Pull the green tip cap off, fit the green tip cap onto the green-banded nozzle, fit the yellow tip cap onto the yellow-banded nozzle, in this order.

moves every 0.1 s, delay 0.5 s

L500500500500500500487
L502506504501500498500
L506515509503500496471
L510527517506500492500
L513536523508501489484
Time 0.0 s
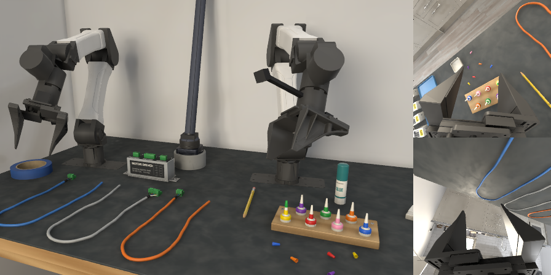C514 R394562460487579440594530519075 L535550409476577441455545577075

L513538525508501488500
L510532521507501490494
L507524516505501493500
L506517512504501494500
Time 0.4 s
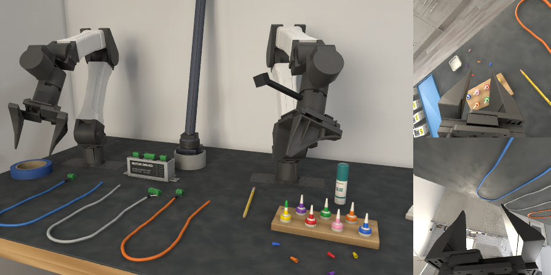C514 R394562460487579440594530519075 L536553411478579442456545578037

L504511508502508492500
L502506505500519488500
L501503503498533482500
L501501501496544476500
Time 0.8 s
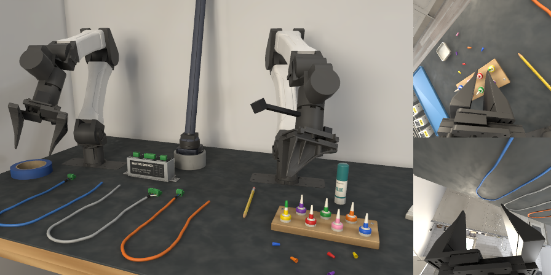C514 R394562460487579440594530519075 L540564418487585449462543582018

L500500501495550473500
L500500500495553471500
L501500499495553471500
L501500499495553471500
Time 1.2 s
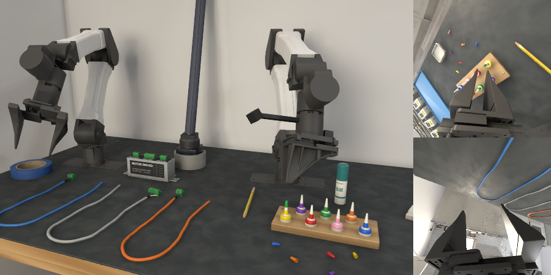C514 R394562460487579440594530519075 L542569421491588452475544586018

L501500500495554471500
L501500500495554471500
L501500500496549473500
L501500500496541477500
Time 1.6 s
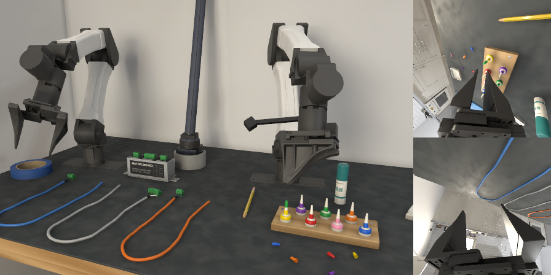C514 R394562460487579440594530519075 L542569421491588453551545573018

L501500501497528484500
L501499501499515491500
L501499500
hold
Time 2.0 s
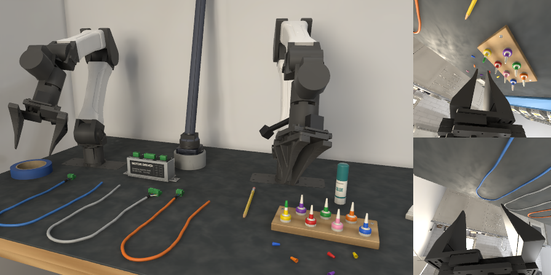C514 R394562460487579440594530519075 L542569421491588453596520517018

hold
hold
hold
L499508498499500499500
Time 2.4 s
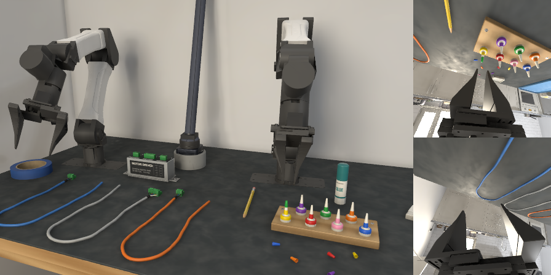C514 R394562460487579440594530519075 L542569421491588453599502485018

L497516496498499498500
L496521495
L497519495
L498515495499500499500
L499511496
L500508497
L500506498
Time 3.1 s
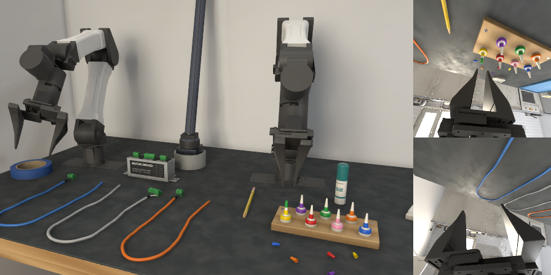C514 R394562460487579440594530519075 L541571420492587452599501484018

hold
hold
hold
L500501498499499500482
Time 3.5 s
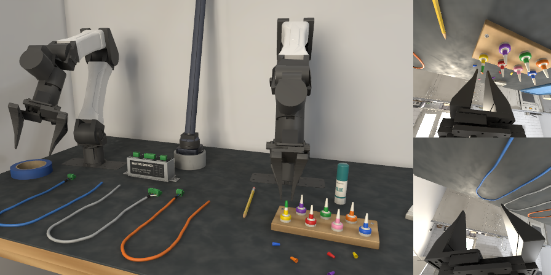C514 R394562460487579440594530519075 L540577419493587451599499485018

hold
hold
L500500499
hold
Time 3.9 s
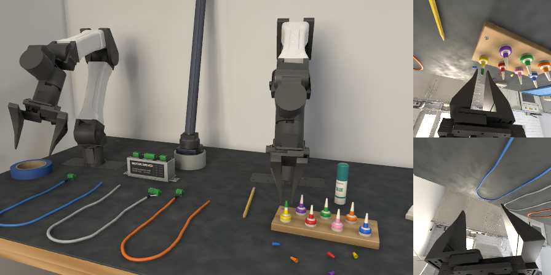C514 R394562460487579440594530519075 L540579419493587451599499484018

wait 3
L499498497498500500500
L499495495497500501500
L499493494
L499492495
L499491496
L499491498498500500500
L500491499500500500500
L501490501
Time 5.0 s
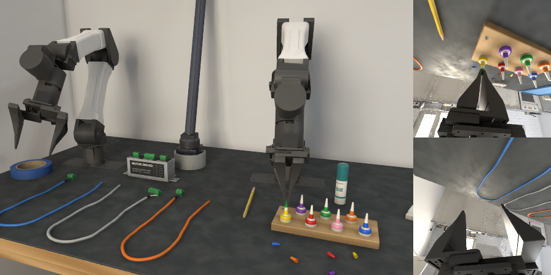C514 R394562460487579440594530519075 L540579419493587450599499485005

L504488502501498500500
L510487503501496500500
L520490504500491500500
L528495506500487500500
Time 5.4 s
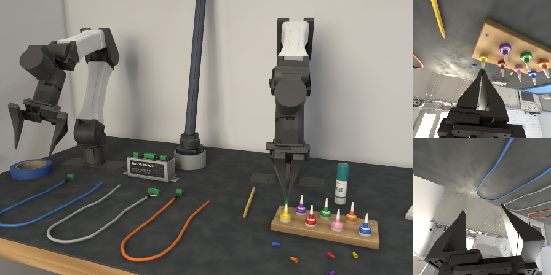C514 R394562460487579440594530519075 L540577418493586450599499485005

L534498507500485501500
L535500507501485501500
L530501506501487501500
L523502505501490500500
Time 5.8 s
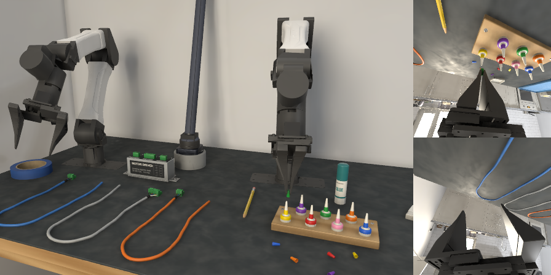C514 R394562460487579440594530519075 L542573419495587451599499487005

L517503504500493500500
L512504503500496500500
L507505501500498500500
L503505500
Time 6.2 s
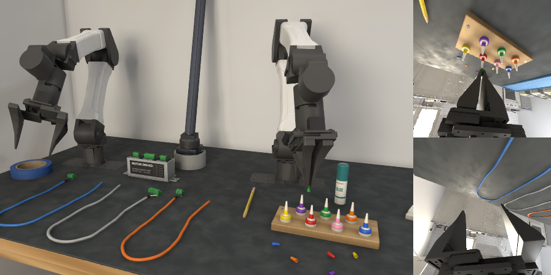C514 R394562460487579440594530519075 L552571420502586450600500502005

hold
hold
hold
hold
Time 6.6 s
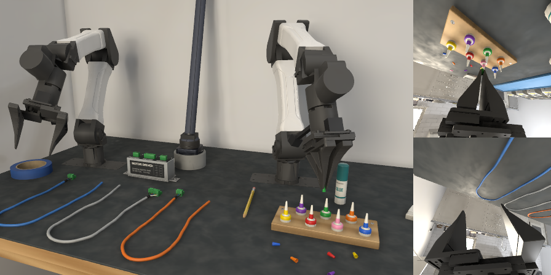C514 R394562460487579440594530519075 L561572422508587451599500516005

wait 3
L501501499501500500500
L502502499503500500500
L502502499504501501500
L502502500
L501501501502501500500
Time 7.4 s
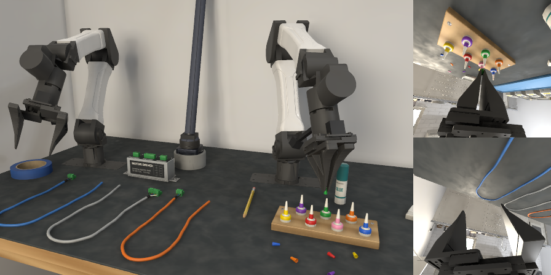C514 R394562460487579440594530519075 L562573422509587451599499517005

L500500501502500500500
hold
hold
hold
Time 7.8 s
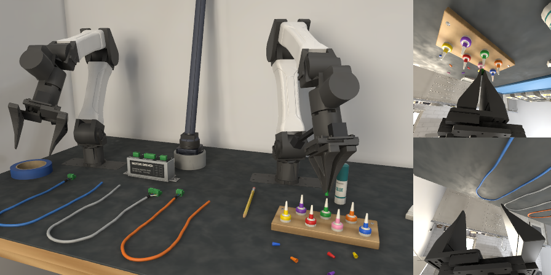C514 R394562460487579440594530519075 L562574422508588454599499516005

hold
hold
hold
hold
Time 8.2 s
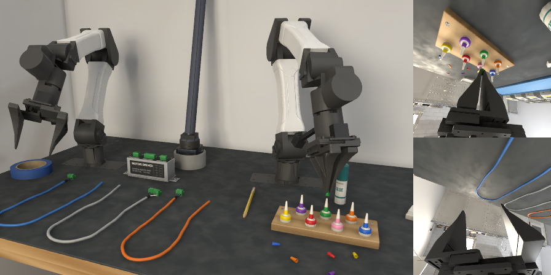C514 R394562460487579440594530519075 L562574422508589455599499516005

L500502501500500499500
L499504500
L500505500
L500504499
L500503500
L500503499
L500503500500499500500
L500503501501499500500
hold
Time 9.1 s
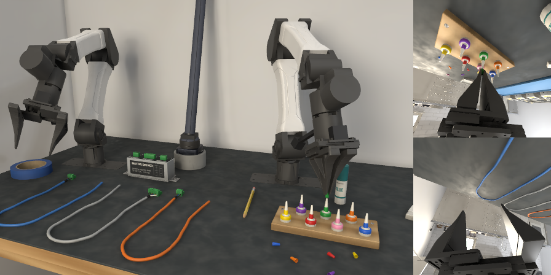C514 R394562460487579440594530519075 L562575422509589455599498516005

L500502501
hold
hold
L500504504501500500500
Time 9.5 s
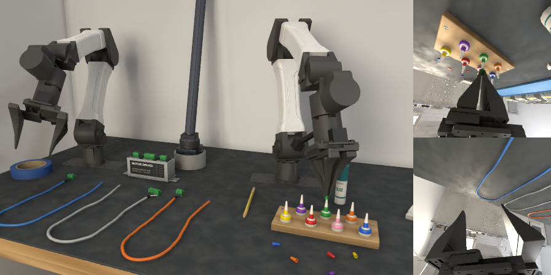C514 R394562460487579440594530519075 L562576422509589456599498516005

L499506506502500501500
L499508507503500501500
L498508508504501501500
L498509509
L498510510505500501500
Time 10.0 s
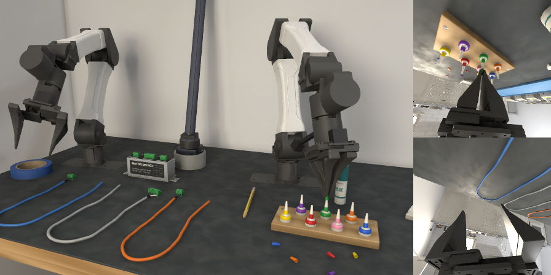C514 R394562460487579440594530519075 L562577422509589456599498516005

L498512513506500501500
L498514515508500501500
L497512515
hold
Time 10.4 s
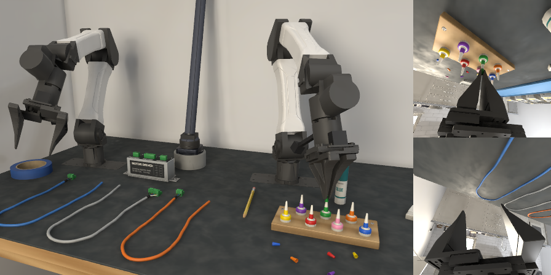C514 R394562460487579440594530519075 L562578422509589456599498516005

hold
hold
hold
L499506508504500501500
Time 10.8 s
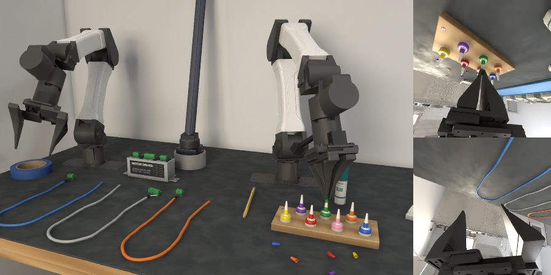C514 R394562460487579440594530519075 L562579422509589456599498516005

L499502502501500500510
L499501501500500500500
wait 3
L500501501502500501500
L500501500503500501500
hold
hold
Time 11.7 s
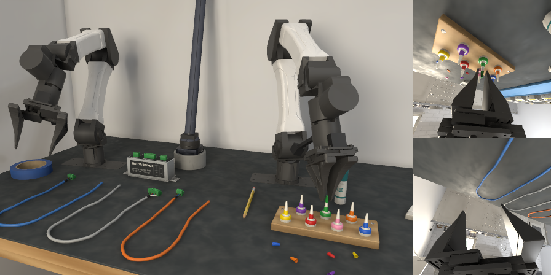C514 R394562460487579440594530519075 L562579422509589455599498516015

hold
L499500501501500500485
hold
L500500501
hold
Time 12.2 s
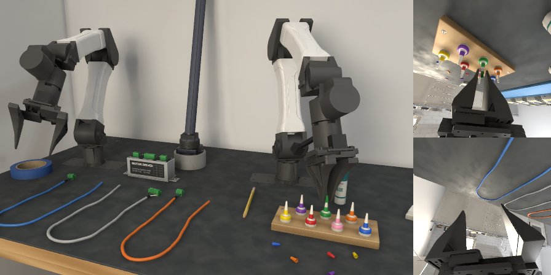C514 R394562460487579440594530519075 L562579422508590457599498516015

hold
hold
hold
hold
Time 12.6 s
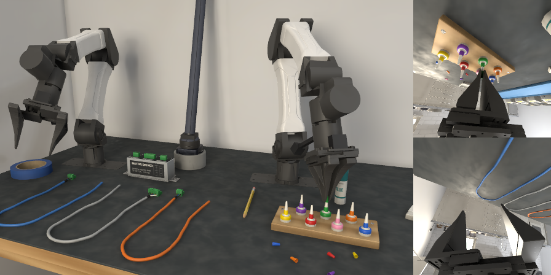C514 R394562460487579440594530519075 L562579422509590458599498516006

hold
hold
L499504505502500501500
L499507509504500501500
L498509511505501502500
L497510513506501502500
L497512515507500501500
L497513517509500501500
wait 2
L498509517
L498509517
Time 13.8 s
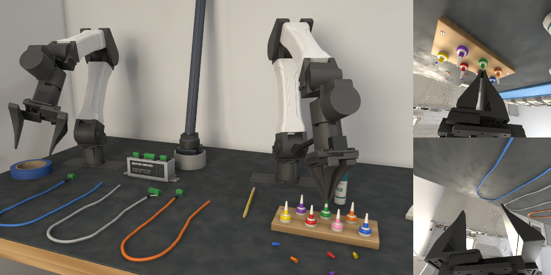C514 R394562460487579440594530519075 L562580422508590458599499516006

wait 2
L498508513506500501500
L499506510504500501500
L500505506503500501500
L500504504502500500500
L500502501501500500500
L500502500501500500500
hold
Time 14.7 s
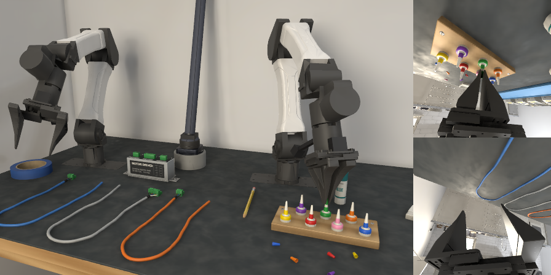C514 R394562460487579440594530519075 L562581423508591458599498516006

hold
hold
L500503500501500500512
hold
hold
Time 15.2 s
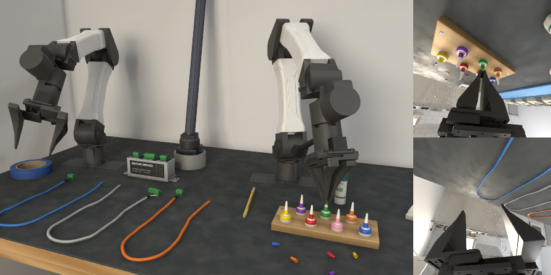C514 R394562460487579440594530519075 L563581422508590457599498516006

hold
hold
hold
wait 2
L500494500
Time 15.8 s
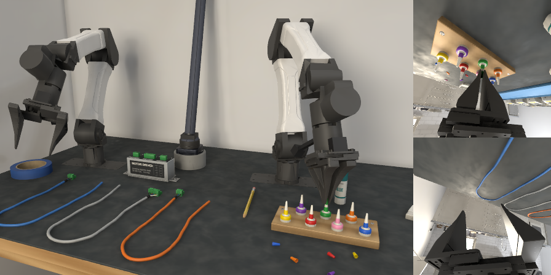C514 R394562460487579440594530519075 L562581422508590458599498516006

L500483502499500500500
L501475494499501500500
L503475478501503500500
L505482462502506501500
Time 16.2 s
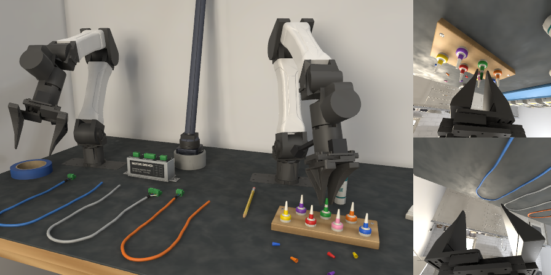C514 R394562460487579440594530519075 L562581423508591459599498516018

L506492453504507501500
L507505450505508501500
L507518452505510500500
L506526461505510500500
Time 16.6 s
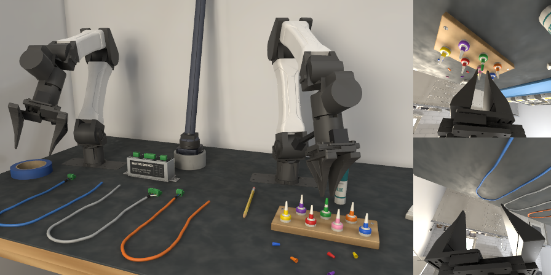C514 R394562460487579440594530519075 L563575421508590458599498516018

L505529472505509500500
L503526482504507500500
L502521489503506500500
L501514493
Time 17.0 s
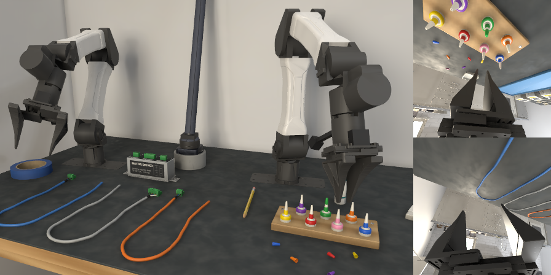C514 R394562460487579440594530519075 L565573404504592461600499507018

hold
L500502497
hold
hold
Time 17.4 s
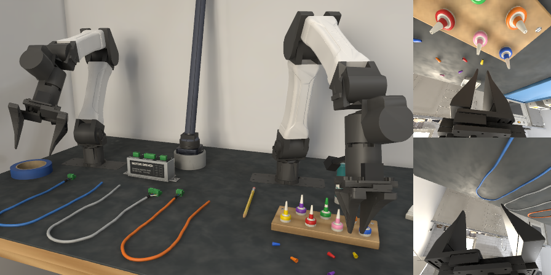C514 R394562460487579440594530519075 L567582395501594466600498497018

hold
L498507497499501500500
L497514497
L498516497499501500500
L498513498
L499510498
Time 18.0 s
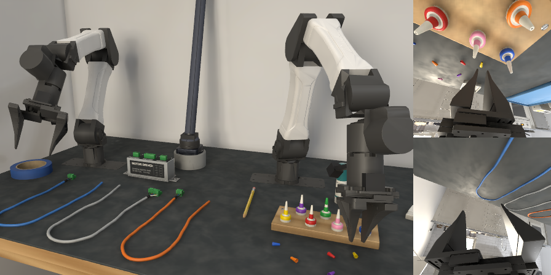C514 R394562460487579440594530519075 L567586393500595468600498494018

L499507499
L499505499
hold
L500502499
